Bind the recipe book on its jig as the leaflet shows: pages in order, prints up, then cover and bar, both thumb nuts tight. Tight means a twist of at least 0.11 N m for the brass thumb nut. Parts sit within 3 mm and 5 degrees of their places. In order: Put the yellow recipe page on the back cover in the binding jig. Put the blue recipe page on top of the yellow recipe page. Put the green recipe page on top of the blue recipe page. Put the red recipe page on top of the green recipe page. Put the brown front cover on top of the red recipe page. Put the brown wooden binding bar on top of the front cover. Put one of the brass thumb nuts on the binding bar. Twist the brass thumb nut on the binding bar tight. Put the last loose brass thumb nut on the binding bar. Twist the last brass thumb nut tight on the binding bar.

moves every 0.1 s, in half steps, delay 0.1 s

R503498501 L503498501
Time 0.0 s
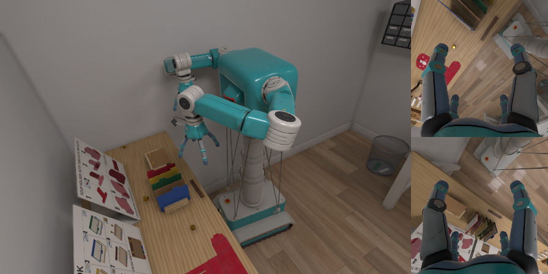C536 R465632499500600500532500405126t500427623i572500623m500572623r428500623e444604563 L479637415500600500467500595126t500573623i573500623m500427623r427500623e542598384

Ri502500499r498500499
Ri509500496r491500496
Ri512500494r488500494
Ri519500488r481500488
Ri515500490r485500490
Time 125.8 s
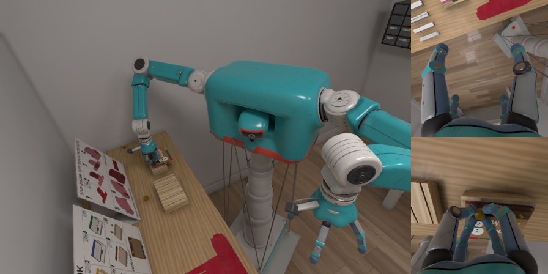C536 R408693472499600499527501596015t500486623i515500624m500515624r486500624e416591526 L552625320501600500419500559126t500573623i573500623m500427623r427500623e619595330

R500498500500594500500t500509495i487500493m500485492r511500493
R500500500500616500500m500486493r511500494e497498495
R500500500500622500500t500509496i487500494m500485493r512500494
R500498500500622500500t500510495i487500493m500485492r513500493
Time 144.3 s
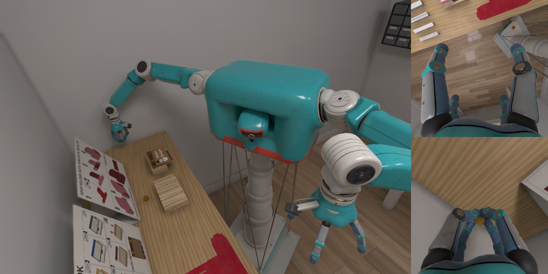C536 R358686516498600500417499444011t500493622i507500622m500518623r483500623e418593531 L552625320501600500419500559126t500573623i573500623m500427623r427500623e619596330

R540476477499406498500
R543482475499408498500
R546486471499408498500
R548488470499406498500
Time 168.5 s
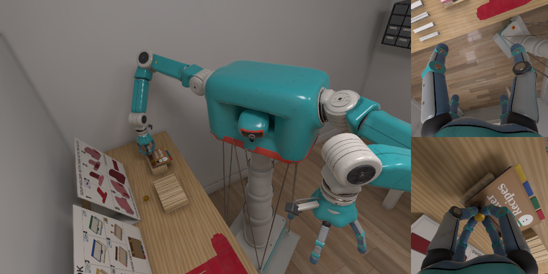C536 R399694490499600499533500405013t500487623i513500622m500514623r486500623e421585533 L552625320501600500419500559126t500573623i573500623m500427623r427500623e619596330

R501498502500622500500
R503498501500622500500
R503498501500622500500
R502498499500622500500
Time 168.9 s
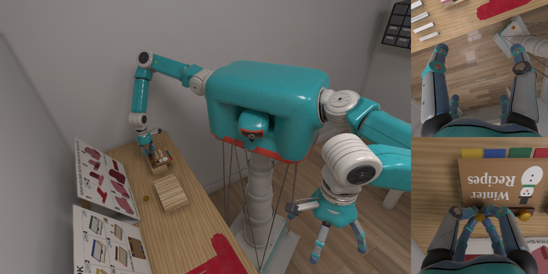C536 R400694490499600499446499416013t500487623i513500622m500514623r486500623e421585533 L552625320501600500419500559126t500573623i573500623m500427623r427500623e619596330

R502498499500622500500
R500498500498622501500
R500498500498622501500
R500498500500620500500
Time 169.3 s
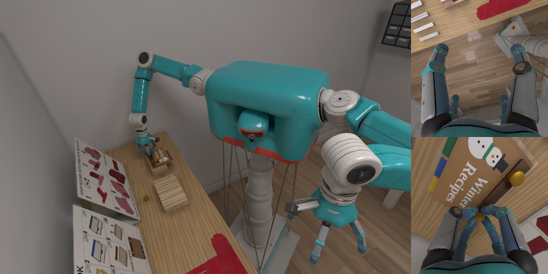C536 R400694490498600499400498490013t500487623i513500622m500514623r486500623e421585533 L552625320501600500419500559126t500573623i573500623m500427623r427500623e619596330

R500498500500620500500
R500498500500622500500
R500498500498622501500
R500498500498622501500t500508496i489500494m499488494r512500494
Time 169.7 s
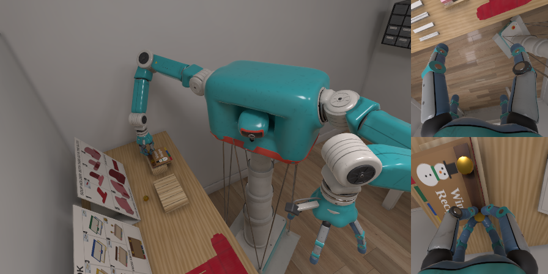C536 R399694490499600499430500572013t500487623i513500622m500514623r486500623e421586533 L552625320501600500419500559126t500573623i573500623m500427623r427500623e619596330

R500498500500622500500t500503499i496500498m500496498r504500498
R500498500500614500500t500499500i501500500m500501500r499500500
R500498500500572500500t500498500i502500500m500502500r498500500
Rt500496500i503500500m500503500r497500500
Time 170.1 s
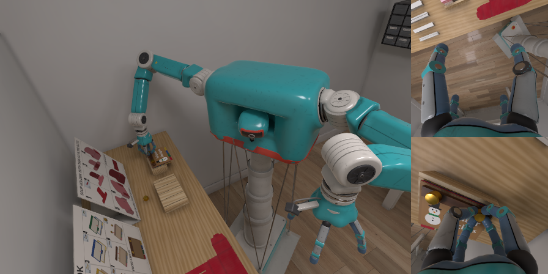C536 R399694490499600499506501600016t500486623i514500623m500516623r484500623e421586533 L552625320501600500419500559126t500573623i573500623m500427623r427500623e619596330

R500498500500504500500t500496500i504500500m500504500r496500500
Rt500492500i508500500m500508500r493500500
Rt500493500m500508500
Rm500505500
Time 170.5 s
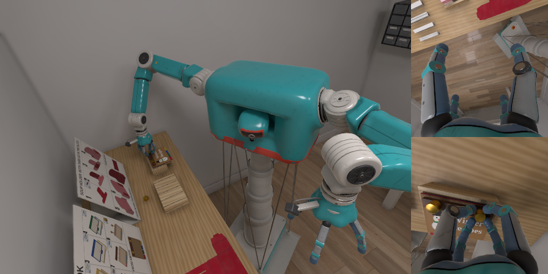C536 R399694490499600499511501599028t500480623i520500622m500521623r480500623e421586533 L552625320501600500419500559126t500573623i573500623m500427623r427500623e619596330

R501498502500492500500m500501500
R501498502500450500500
R501498502500404500500
R499498503500384500500
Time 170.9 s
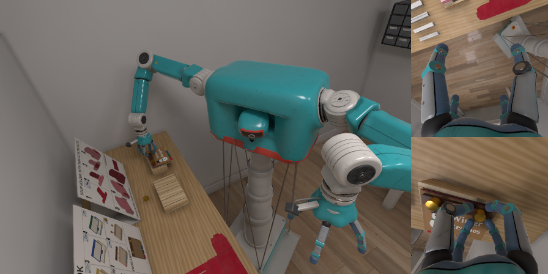C536 R399694490499600499486500599033t500477623i523500623m500524623r477500623e421586533 L552625320501600500419500559126t500573623i573500623m500427623r427500623e619596330

R501496502500380500500
R501496502500378500500
R500498500500378500500
R500498500500378500500
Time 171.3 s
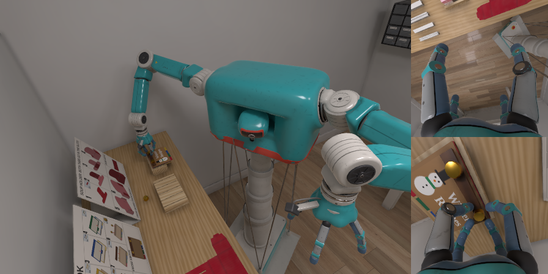C536 R399694490499600499414499551033t500477623i523500623m500523623r477500623e421586533 L552625320501600500419500559126t500573623i573500623m500427623r427500623e619596330

R501498502500378500500
R501496502500380500500
R500496500500380500500
R500498500500378500500
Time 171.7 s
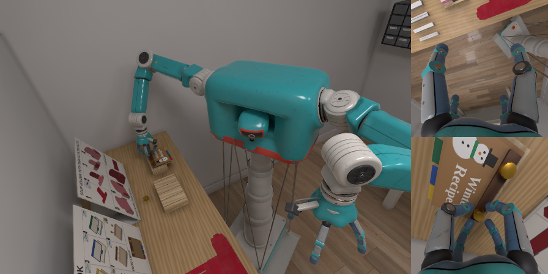C536 R399693490498600499406498465033t500477623i523500623m500523623r477500623e421585533 L552625320501600500419500559126t500573623i573500623m500427623r427500623e619596330

R501498502500378500500r501500500
R501498502502378499500r500500501
R500498500502378499500r500500501
R500498500500380500500r499500500
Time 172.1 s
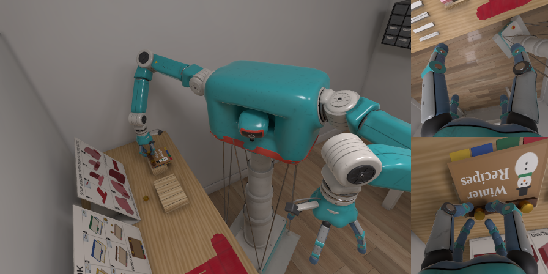C536 R399694490499600499470499405033t500477623i523500623m500523623r477500624e421586533 L552625320501600500419500559126t500573623i573500623m500427623r427500623e619596330

R501498502500380500500r500500499
R501498502500378500500
R502498499500378500500i500500501
R500496500500378500500
